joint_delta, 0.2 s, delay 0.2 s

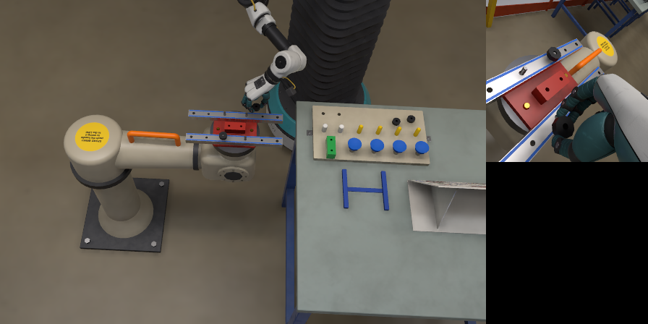R joints -8 56 98 20 -97 106, 321 -605 948, 0 1 -100, -17 -99 -1, 22, tips 15 27 124, 24 63 125, 5 64 125, -10 43 56, -22 42 51. Torso joints 441. Base. Camera 1230 -1180 2524, -41 24 -88, 47 88 2

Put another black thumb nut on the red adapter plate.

R625504250538447600485t501517495i499491497m501492497r500500500l500500500 B500500500
